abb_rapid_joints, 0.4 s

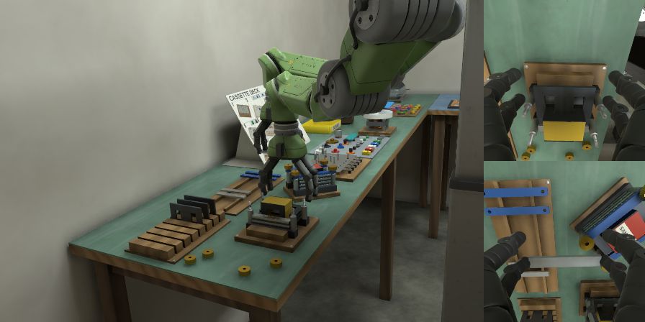R joints 3 -28 63 67 135 127 -49, 434 -217 129, 0 0 -100, -100 0 0, 91, tips 18 -54 147, 18 54 147, -18 54 147, -18 -54 146. L joints -43 -40 73 58 35 -109 79, 313 -20 81, 0 0 -100, -100 0 0, 105, tips 18 61 147, 18 -60 147, -18 -60 147, -18 60 147. Torso joints 835. Base. Camera -119 898 464, 50 -82 -28, -86 -50 -7
T_ROB_R: MoveAbsJ [3.0,-27.8,62.7,66.8,134.6,127.4,-48.6], vmax, fine, tool0;
T_ROB_R: g_MoveTo 91.3;
T_ROB_R: Set_thumb [18.4,-53.8,146.7];
T_ROB_R: Set_index [18.4,53.5,146.7];
T_ROB_R: Set_middle [-18.4,54.3,146.6];
T_ROB_R: Set_ring [-18.4,-53.6,146.4];
T_ROB_L: MoveAbsJ [-43.3,-40.2,72.5,57.5,34.8,-108.9,78.5], vmax, fine, tool0;
T_ROB_L: g_MoveTo 105.2;
T_ROB_L: Set_thumb [18.4,60.9,146.6];
T_ROB_L: Set_index [18.4,-60.3,146.9];
T_ROB_L: Set_middle [-18.4,-60.4,147.1];
T_ROB_L: Set_ring [-18.4,60.4,146.9];
Set_torso [834.6];
Set_base [0.0,0.0,0.0];

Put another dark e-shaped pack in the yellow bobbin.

T_ROB_R: MoveAbsJ [3.0,-28.2,64.0,66.7,133.7,128.8,-49.4], vmax, fine, tool0;
T_ROB_R: g_MoveTo 91.4;
T_ROB_R: Set_thumb [18.4,-53.9,146.7];
T_ROB_R: Set_index [18.4,53.9,146.7];
T_ROB_R: Set_middle [-18.4,44.8,147.4];
T_ROB_R: Set_ring [-18.4,-44.1,146.7];
T_ROB_L: MoveAbsJ [-37.1,-41.4,77.8,60.1,40.0,-118.5,66.4], vmax, fine, tool0;
T_ROB_L: g_MoveTo 105.5;
T_ROB_L: Set_thumb [18.4,61.0,146.6];
T_ROB_L: Set_index [18.4,-60.7,146.9];
T_ROB_L: Set_middle [-18.4,-60.9,146.9];
T_ROB_L: Set_ring [-18.4,60.1,147.2];
Set_torso [827.6];
Set_base [-0.1,0.0,0.0];
